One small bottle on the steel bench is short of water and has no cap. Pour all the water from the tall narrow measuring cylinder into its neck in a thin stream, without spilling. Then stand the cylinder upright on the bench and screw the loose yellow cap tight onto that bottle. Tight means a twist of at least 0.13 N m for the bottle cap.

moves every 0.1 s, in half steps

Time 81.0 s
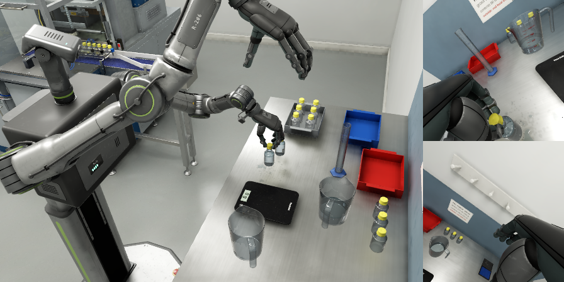C538 R531598443500600500592500462114t518487647i525624648m505625649r485625645l467623622e453607430 L542742543500600499402501522017t518462648i524427649m505428649r485433645l467431630e466728606

L499494502
L499496502
L498498499
L498502499
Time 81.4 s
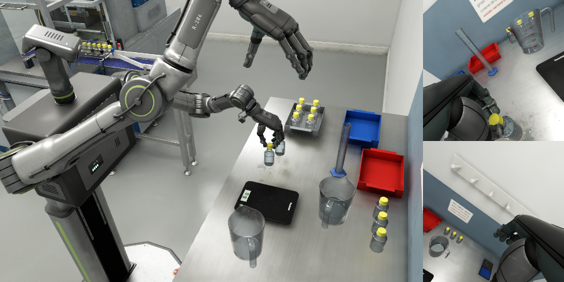C538 R531598443500600500592500462114t518487647i525624648m505625649r485625645l467623622e453607430 L543741544500600499402501522017t518462648i524427649m505428649r485433645l467431630e466728606

L497502497
L498504499
L496502499
L498502499
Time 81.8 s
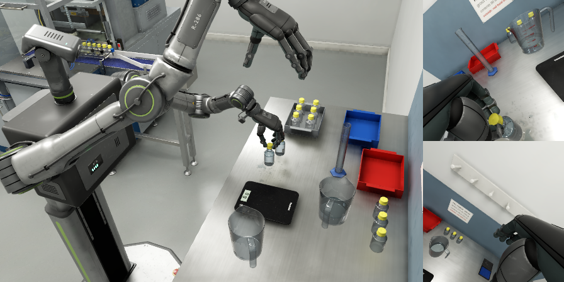C538 R531598443500600500592500462114t518487647i525624648m505625649r485625645l467623622e453607430 L543742544501600499402501522017t518462648i524427649m505428649r485433645l467431630e466728606

L499498498
hold
L499498496
L496496495
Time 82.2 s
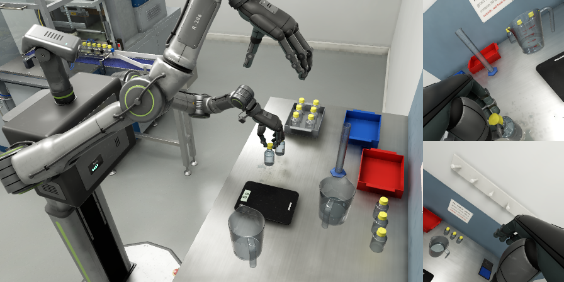C538 R531598443500600500592500462114t518487647i525624648m505625649r485625645l467623622e453607430 L543742543500600499402501522017t518462648i524427649m505428649r485433645l467431630e467728606

hold
L495496495
L493494498
hold
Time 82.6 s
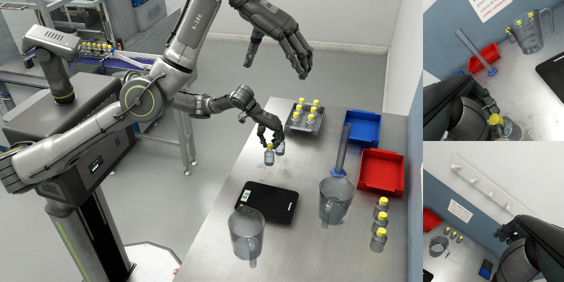C538 R531598443500600500592500462114t518487647i525624648m505625649r485625645l467623622e453607430 L542741543500600499402500522017t518462648i524427649m505428649r485433645l467431630e467729605

L496498499
L496500499
L498504499
hold
